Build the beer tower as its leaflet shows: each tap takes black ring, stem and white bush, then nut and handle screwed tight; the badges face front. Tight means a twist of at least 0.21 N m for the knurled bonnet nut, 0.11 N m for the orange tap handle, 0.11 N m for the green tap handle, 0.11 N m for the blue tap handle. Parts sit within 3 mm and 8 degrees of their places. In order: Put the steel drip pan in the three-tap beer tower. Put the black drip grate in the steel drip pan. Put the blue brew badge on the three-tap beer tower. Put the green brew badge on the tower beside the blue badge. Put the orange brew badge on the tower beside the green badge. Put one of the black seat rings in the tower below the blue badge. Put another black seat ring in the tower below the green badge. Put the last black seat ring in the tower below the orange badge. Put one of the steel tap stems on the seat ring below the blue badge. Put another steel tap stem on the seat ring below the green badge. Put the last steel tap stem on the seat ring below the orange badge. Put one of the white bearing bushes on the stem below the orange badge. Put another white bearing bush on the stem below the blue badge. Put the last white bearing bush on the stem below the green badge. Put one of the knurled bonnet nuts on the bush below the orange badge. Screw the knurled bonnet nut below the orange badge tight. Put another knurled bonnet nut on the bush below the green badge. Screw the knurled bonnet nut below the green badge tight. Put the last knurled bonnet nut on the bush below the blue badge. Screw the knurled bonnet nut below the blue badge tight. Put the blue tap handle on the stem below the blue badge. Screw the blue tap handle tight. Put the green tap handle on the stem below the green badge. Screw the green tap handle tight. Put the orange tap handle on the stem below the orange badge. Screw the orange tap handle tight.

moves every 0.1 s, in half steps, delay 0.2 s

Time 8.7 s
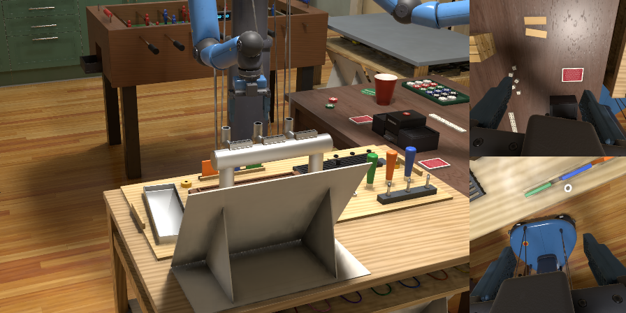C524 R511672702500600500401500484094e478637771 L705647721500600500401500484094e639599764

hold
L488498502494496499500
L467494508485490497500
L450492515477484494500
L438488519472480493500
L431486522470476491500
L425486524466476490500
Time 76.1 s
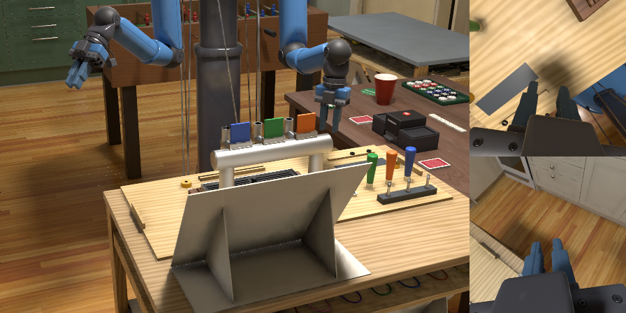C524 R388636671466564431410500544016e446639768 L574679694494600492417500555028e549639772

L563560560507554493500
L556554553505548493500
L549546544503540493500
L536532530501530494500
L524520520501520494500
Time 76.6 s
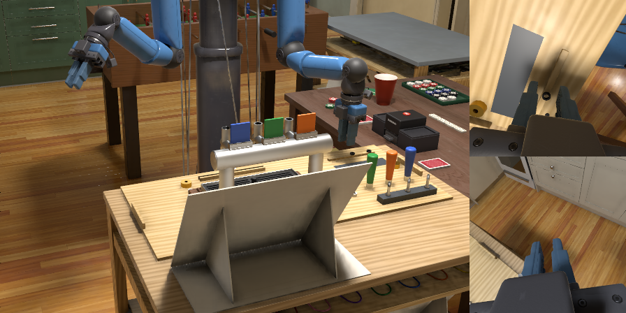C524 R388636671466564431410500544016e446639768 L591695710497600499452499588028e548639777

L512510510
hold
hold
hold
hold
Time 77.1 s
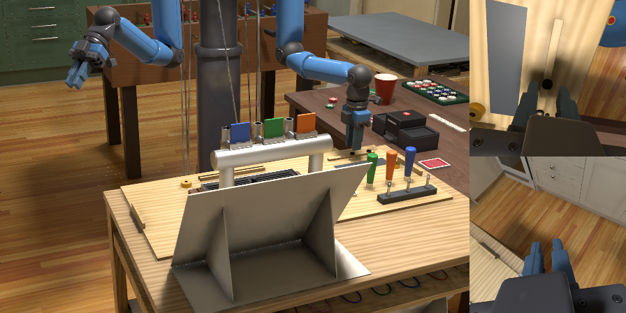C524 R387636671466564431410500544016e446639768 L595699714500600500463500593028e547639778

L498510500
L498520500
L498522500
L500520500
hold
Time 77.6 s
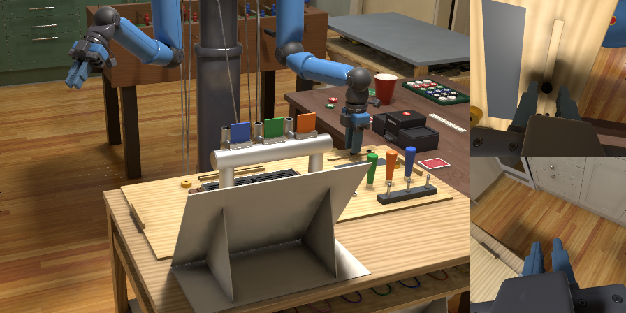C524 R388636671466564431410500544016e446639768 L595703714500600500463500593028e547639778

L500502500
hold
L500500500
L500500500500500500472
hold
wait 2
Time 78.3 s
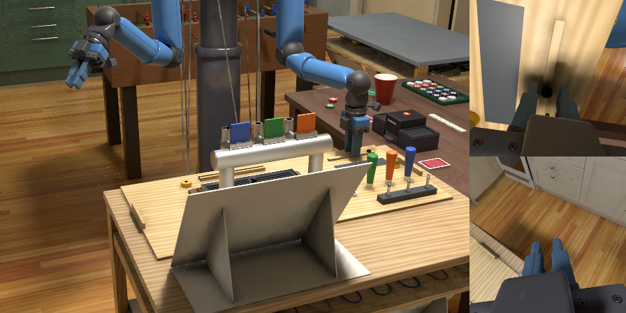C524 R388636671466564431410500544016e446639768 L595704714500600500463500593026e547639778

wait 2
L500498500
L500486500
L498474498
L485474486500492500500
L470478471500484500500
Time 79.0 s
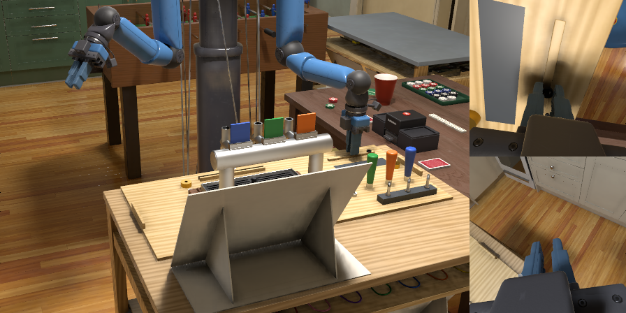C524 R388636671466564431410500544016e446639768 L595702714500600500463500593014e547639778

L456476457500476502500
L448470448500470502500
L443468445500468500500
L446468447500468500500
L453474455500474502500
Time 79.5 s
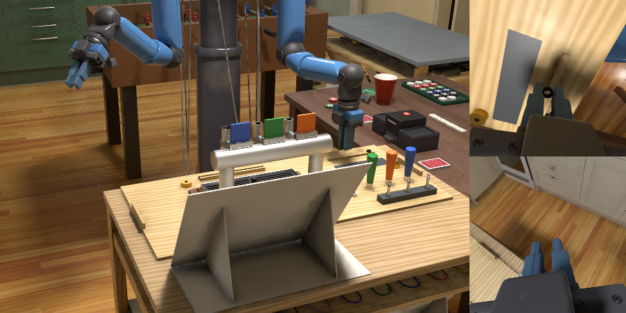C524 R388636671466564431410500544016e446639768 L584695703501600500444500583014e549639774

L466480468500480502500
L483490483
hold
L500500500
L500500502498500500500
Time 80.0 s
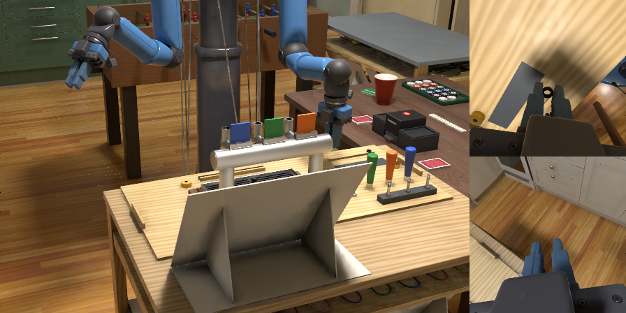C524 R387636671466564431410500544016e446639768 L575690694500600501430500572014e550639770

hold
hold
R500498500 L500498500
R500490500e500490500 L500488500e500490498
R500474500e500474500 L500474500e500472498
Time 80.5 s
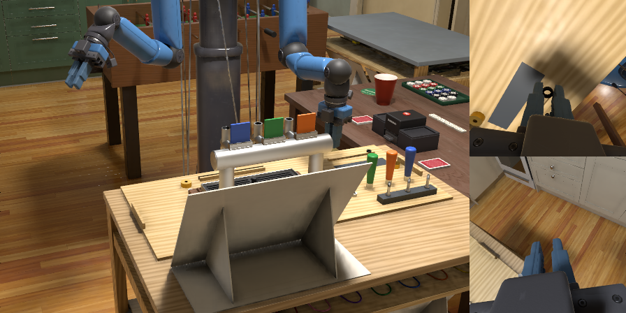C524 R388636671466564431410500544016e446639768 L575690695500600500430500572014e550639770

R500460500e500460500 L500462500e500460498
R500458502e500458502 L500458500e500458498
R500466502e502464502 L500466500e500464498
R500482500e502480502 L500482500e500480500
hold
